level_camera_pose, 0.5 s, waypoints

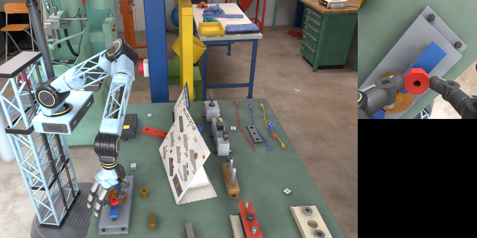R -302 1007 984, -5 100 -4, -75 -6 -66, 34, tips 0 -30 175, 30 94 176, 0 27 178, -30 94 176. Base. Camera 1103, -1 53 85, 100 2 0
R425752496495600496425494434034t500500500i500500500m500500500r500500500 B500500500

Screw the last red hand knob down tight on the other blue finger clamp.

R425752496495600500402495517019t500509498m500486495r500501500
